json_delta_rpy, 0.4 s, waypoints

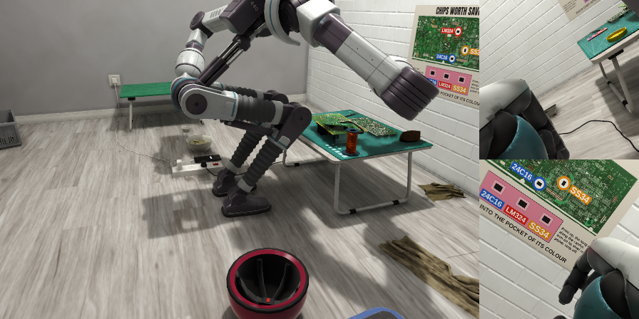R 694 -228 453, 42 -4 -91, 90 -8 42, 7, tips 24 39 133, 26 78 135, 9 54 93. L 24 383 276, 33 5 -94, -94 -12 -33, 0, tips 30 -54 100, 26 -60 154, 8 -55 93. Base. Camera -460 -1414 843, 29 87 -39, 95 -32 -2

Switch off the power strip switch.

{"right": {"position": {"x": 0.0, "y": 0.0, "z": 0.1}, "thumb": {"thumb_x": 0.1, "thumb_y": 0.0, "thumb_z": 0.0}, "index": {"index_x": 0.3, "index_y": 0.5, "index_z": -0.2}, "middle": {"middle_x": 0.0, "middle_y": 0.0, "middle_z": -0.4}}, "left": {"position": {"x": 1.9, "y": 0.9, "z": 6.2}, "rotation": {"roll": 0.2, "pitch": -0.8, "yaw": -0.3}, "thumb": {"thumb_x": 0.0, "thumb_y": -0.9, "thumb_z": 0.1}, "index": {"index_x": -0.1, "index_y": 0.5, "index_z": 0.0}, "middle": {"middle_x": 0.1, "middle_y": 0.2, "middle_z": 0.7}}}
